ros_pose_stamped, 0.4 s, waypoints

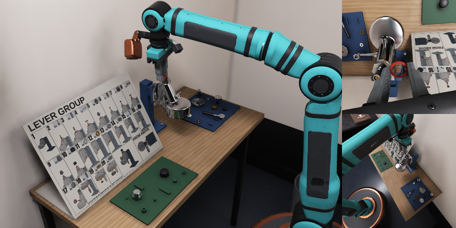R 603 311 314, 4 -8 -100, -48 87 -9, 30. Base. Camera -399 919 906, 70 -45 -55, -55 -84 -1
pose: {position: {x: 0.6029, y: 0.3110, z: 0.3143}, orientation: {x: -0.249, y: 0.968, z: -0.044, w: 0.010}}
gripper: {position: 0.0295}
base: {forward: 0.0000, left: 0.0000, turn_left: 0.000}

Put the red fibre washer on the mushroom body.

pose: {position: {x: 0.6356, y: 0.2763, z: 0.3193}, orientation: {x: -0.177, y: 0.984, z: 0.002, w: 0.001}}
gripper: {position: 0.0000}
